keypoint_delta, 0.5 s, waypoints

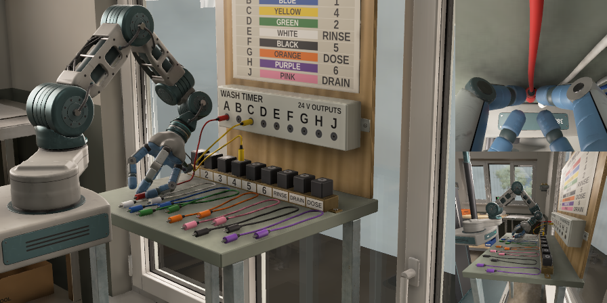R -215 498 1753, -48 64 -60, 27 -54 -80, 24, tips 0 -20 157, 20 0 156, 0 23 157, -23 0 158. Base. Camera 523, -1 23 97, 100 2 0

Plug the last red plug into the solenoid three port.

R500503500500505505503499496t500494501i506500503m500499500r500500500 B500500500
